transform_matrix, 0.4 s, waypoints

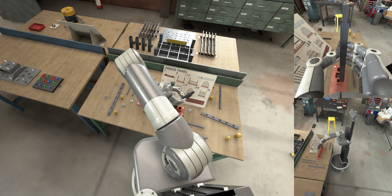R 469 -199 220, -41 -83 -38, -90 44 0, 14, tips 0 -19 174, 30 18 177, 0 18 177, -30 19 178. Base. Head -10 58. Camera 8 145 1051, 52 -9 -85, -17 -98 0
matrix: -0.170 -0.896 -0.410 0.469 -0.342 0.443 -0.828 -0.199 0.924 0.000 -0.382 0.220; gripper: 0.014; thumb: 0.000 -0.019 0.174; index: 0.030 0.018 0.177; middle: 0.000 0.018 0.177; ring: -0.030 0.019 0.178
base: 0.000 0.000 0.000
head: -0.176 1.014

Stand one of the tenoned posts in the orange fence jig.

matrix: -0.051 -0.897 -0.439 0.476 -0.089 0.442 -0.893 -0.210 0.995 -0.006 -0.103 0.212; gripper: 0.001; thumb: 0.000 0.002 0.164; index: 0.030 0.006 0.173; middle: 0.000 0.005 0.172; ring: -0.030 0.006 0.173
